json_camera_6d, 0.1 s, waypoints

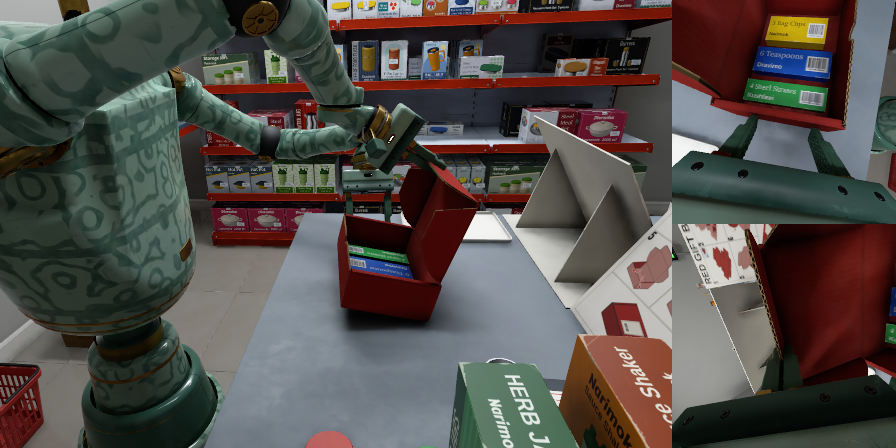R 183 -103 739, 85 48 24, -53 77 34, 2. L 74 2 905, 3 99 -11, -100 3 -1, 70. Base. Camera 1301, -3 -91 -41
{"right": {"position": [0.183, -0.103, 0.739], "rotation": [0.018, 0.418, -0.908, -0.534, 0.772, 0.344], "gripper": 0.002}, "left": {"position": [0.074, 0.002, 0.905], "rotation": [0.003, -0.111, -0.994, -0.999, 0.034, -0.007], "gripper": 0.070}, "base": [0.000, 0.000, 0.000]}

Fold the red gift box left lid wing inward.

{"right": {"position": [0.121, -0.112, 0.734], "rotation": [0.016, 0.414, -0.910, -0.573, 0.750, 0.331], "gripper": 0.000}, "left": {"position": [0.073, 0.001, 0.904], "rotation": [0.002, -0.114, -0.993, -0.999, 0.035, -0.006], "gripper": 0.070}, "base": [0.000, 0.000, 0.000]}
